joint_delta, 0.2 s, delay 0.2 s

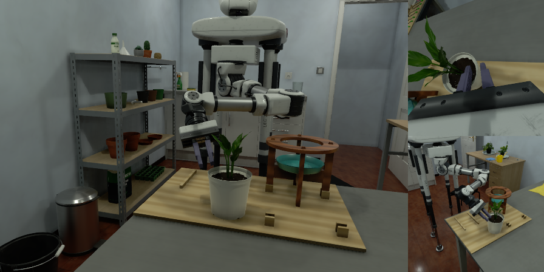R joints -53 83 92 115 -32 -94 104, 830 61 153, 65 42 -63, 37 -90 -22, 20. Torso joints 606. Camera 1553 271 390, -93 -28 -22, -29 96 2

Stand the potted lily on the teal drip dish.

R496484525462525544507500
